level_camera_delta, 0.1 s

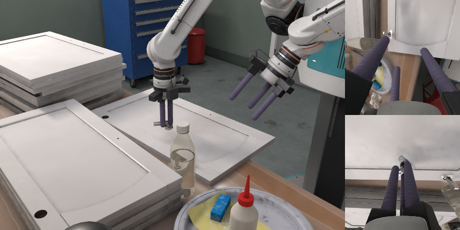R -27 539 1009, 0 100 0, 100 0 4, 16. L 207 433 904, -57 82 -1, 47 34 81, 81. Camera 610, 0 45 89, 100 1 0

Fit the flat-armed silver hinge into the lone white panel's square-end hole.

R457498523500477500485 L499501500500500500500
